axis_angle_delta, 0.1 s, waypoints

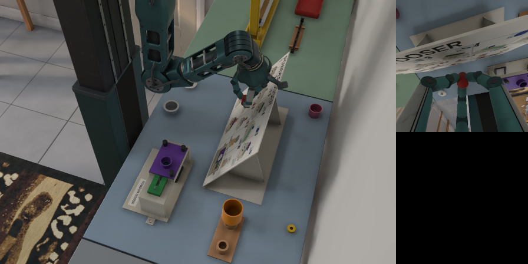R 298 71 237, -10 2 -100, -69 -72 6, 16, tips 0 -15 151, 15 9 152, -14 8 152. Base. Camera 452 -787 1159, -21 58 -78, 94 34 0

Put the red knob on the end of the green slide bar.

position: 0.2 -7.7 -0.5; rotation: -0.22 -0.01 -0.98 11.7; gripper: 0.1; thumb: 0.0 1.1 -0.6; index: -1.6 -0.9 -1.0; middle: 1.6 -0.9 -0.8
base: 0.1 0.0 0.0
